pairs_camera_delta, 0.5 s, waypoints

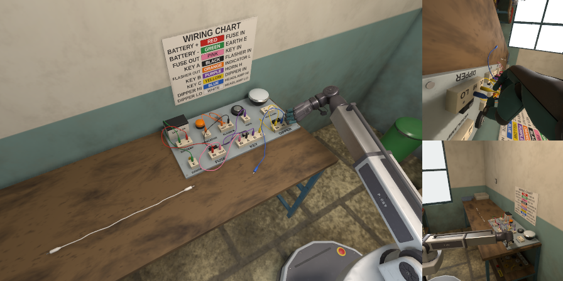R 375 -117 1080, -66 6 75, -54 66 -53, 4, tips 18 31 104, 18 64 105, 6 36 86, -8 31 79, -18 32 70. Base. Camera 841, -3 -65 -76

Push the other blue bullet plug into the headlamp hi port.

position x=+14 y=-26 z=-46 rotation rx=-2.2 ry=+2.7 rz=-2.0 grip=+1 thumb thumb_x=+0 thumb_y=-1 thumb_z=+0 index index_x=+0 index_y=+1 index_z=+0 middle middle_x=+0 middle_y=+0 middle_z=+0 ring ring_x=+0 ring_y=+0 ring_z=+0 little little_x=+0 little_y=+0 little_z=+0
